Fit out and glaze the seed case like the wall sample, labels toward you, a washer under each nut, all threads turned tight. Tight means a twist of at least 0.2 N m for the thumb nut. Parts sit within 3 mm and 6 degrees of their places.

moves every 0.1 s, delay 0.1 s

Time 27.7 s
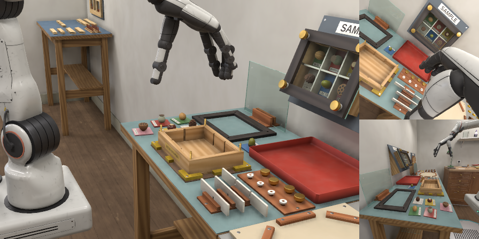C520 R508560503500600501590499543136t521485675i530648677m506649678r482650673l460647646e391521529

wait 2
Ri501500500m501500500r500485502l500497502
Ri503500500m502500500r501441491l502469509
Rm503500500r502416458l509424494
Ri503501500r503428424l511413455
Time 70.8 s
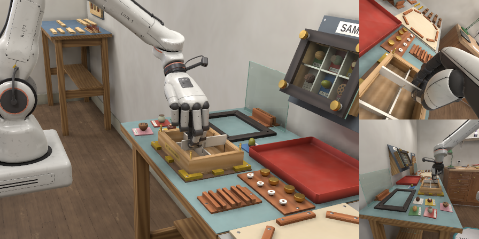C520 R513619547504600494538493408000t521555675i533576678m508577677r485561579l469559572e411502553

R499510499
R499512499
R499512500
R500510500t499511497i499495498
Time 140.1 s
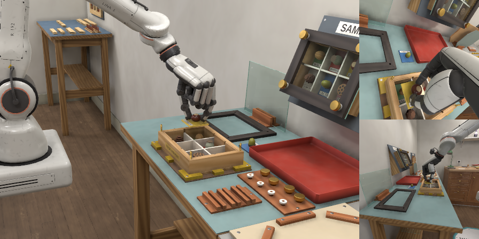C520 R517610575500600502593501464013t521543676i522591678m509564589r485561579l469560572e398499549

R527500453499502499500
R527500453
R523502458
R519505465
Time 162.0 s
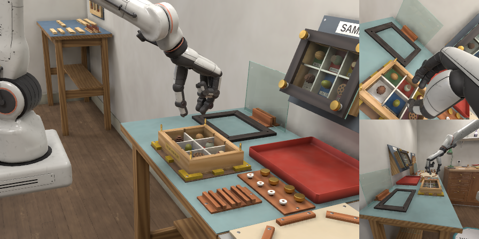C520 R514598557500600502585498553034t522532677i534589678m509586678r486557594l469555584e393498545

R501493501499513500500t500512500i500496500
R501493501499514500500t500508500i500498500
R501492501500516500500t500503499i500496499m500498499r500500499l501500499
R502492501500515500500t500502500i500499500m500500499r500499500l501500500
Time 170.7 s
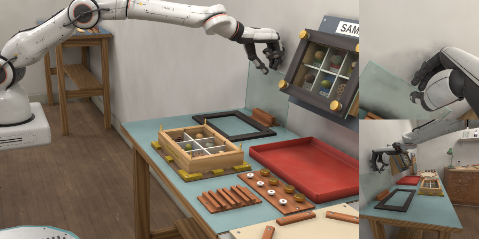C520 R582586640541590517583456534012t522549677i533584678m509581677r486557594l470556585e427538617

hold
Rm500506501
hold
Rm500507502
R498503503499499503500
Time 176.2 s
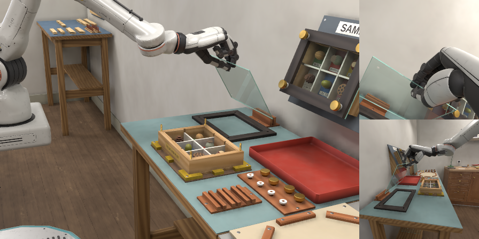C520 R541578609565571527566430527000t522558676i534576678m512576677r486561580l468560572e393509608

R474508458506499489500
R473509457506499488500
R474509457506499488500
R474509458506499488500
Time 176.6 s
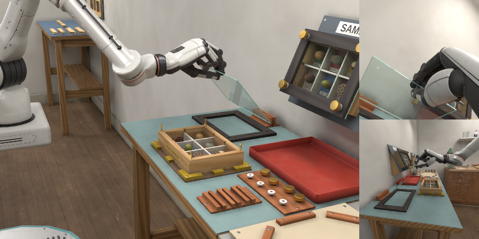C520 R531580591577556532552417521000t522558676i534576678m512576677r486561580l468560572e393511600

R474510459506499487500
R472511459506499487500
R471511461506499488500
R470512463506499487500
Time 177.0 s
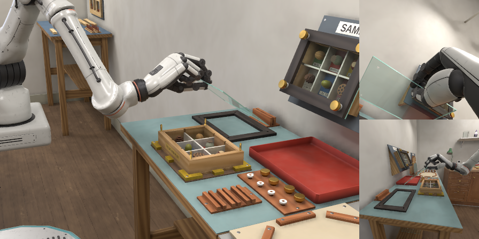C520 R519584572585538536535407514000t522558676i534576678m512576677r486561580l468560572e397517587

R468514465506499487500
R467516467507499487500
R469516470506499487500
R475516477505498489500
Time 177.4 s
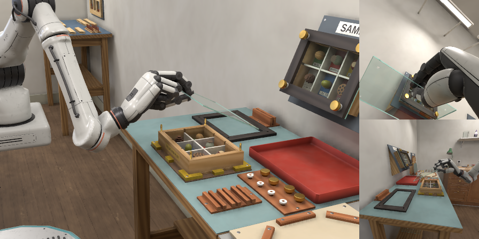C520 R506589557591518538516402506000t522558676i534576678m512576677r486561580l468560572e399528573

R481516485504498492500
R488515493503499495500
R492514497502499497500
R496508501501499498500
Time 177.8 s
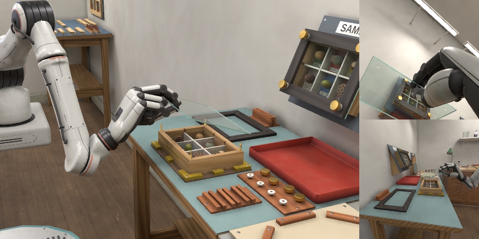C520 R498595550592507538506400502000t522558676i534576678m512576677r486561580l468560572e401538564

R499502501
hold
hold
R499499501
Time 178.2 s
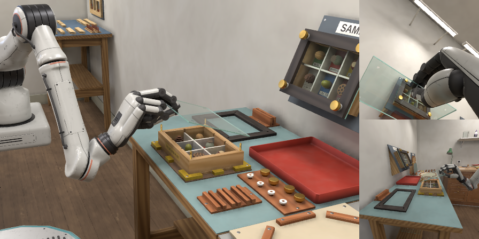C520 R498596550592505539505400501000t522558676i534576678m512576677r486561580l468560572e402540563

hold
Rt505537483i495482492m495481490r500501499
R499499502
hold
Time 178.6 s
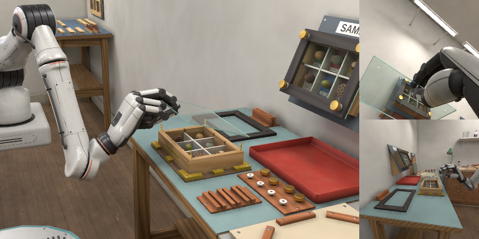C520 R498596550592506539505400501000t522558676i534576678m510576677r486561580l468560572e402541563

hold
R500499501
R501504502500500498500
R502510502
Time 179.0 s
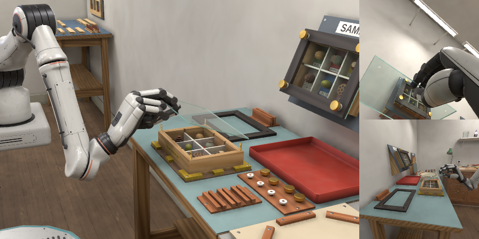C520 R498597550592505539505400502000t521558676i533576678m508576677r486561580l469560572e402540563

R503512503500500498500
R502512503
R501509502
R500506501
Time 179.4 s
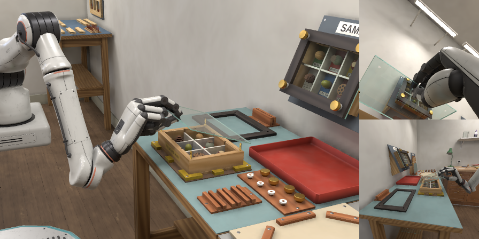C520 R499602551592504539503400502000t521558676i533576678m508576677r486561579l469560572e405545562

R499505501
R498505500
R497505500
R497505500499500500500
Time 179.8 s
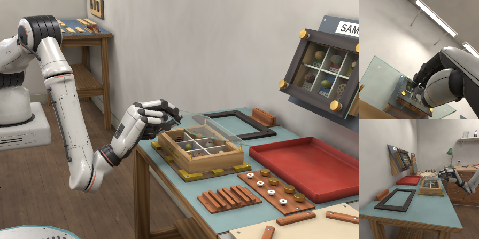C520 R499605551592503539503400502000t521558676i533576678m508576677r486561579l469560572e406548561

R498504500
R498503500
R498502500
R497501500
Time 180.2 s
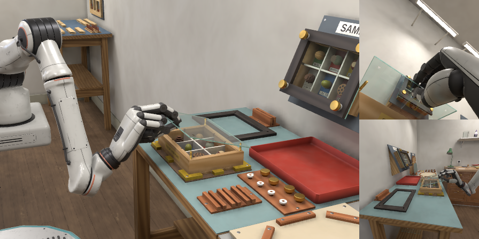C520 R498607551592504539503400503000t521558676i533576678m508576677r486561579l469560572e406549560

R497501500
R498502500
R499503501500500500500
R499503501
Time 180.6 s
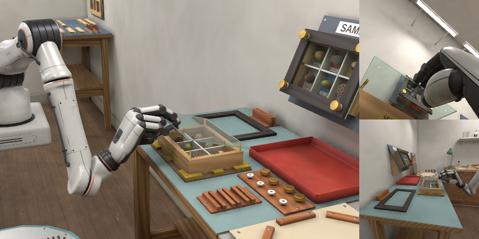C520 R498609551592504539503400503000t521558676i533576678m508576677r486561579l469560572e406550559

R499502501
hold
hold
hold
